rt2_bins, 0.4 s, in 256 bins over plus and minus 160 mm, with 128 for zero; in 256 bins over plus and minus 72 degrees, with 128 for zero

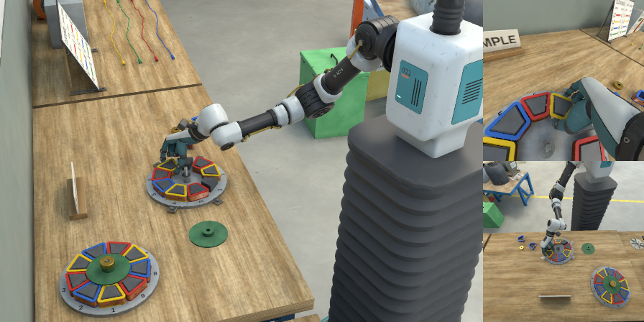R 453 -557 31, 39 10 -92, 26 -97 0, 31, tips 16 15 124, 15 78 125, 6 45 63, -10 42 56, -22 42 51. Base. Camera 1057 852 1093, -43 -70 -57, -85 52 0

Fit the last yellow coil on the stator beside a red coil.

0 127 127 137 128 128 128 153 127 101 133 126 154 133 128 128 129 128 128 128 128 128 128 128 128 128
